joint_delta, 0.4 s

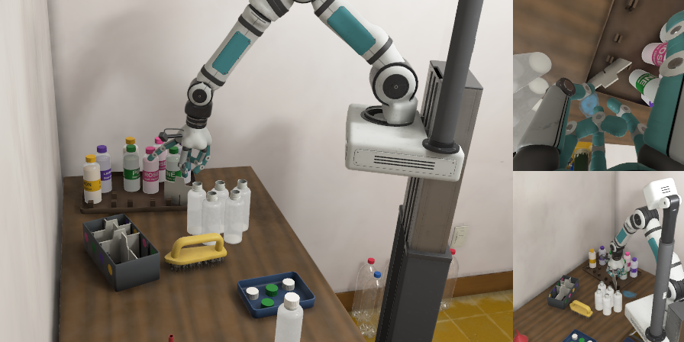R joints -4 42 105 -5 26 111, 614 26 130, 13 -3 -99, -23 -97 0, 28, tips 0 -23 147, 112 -36 129, 13 18 147, -13 18 146, 20 7 93. Torso joints 889. Base. Camera 226 1565 854, 11 -90 -41, -99 -15 6

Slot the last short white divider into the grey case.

R501518492498490501501t500500500i500500500m500500500r500500500l500500500
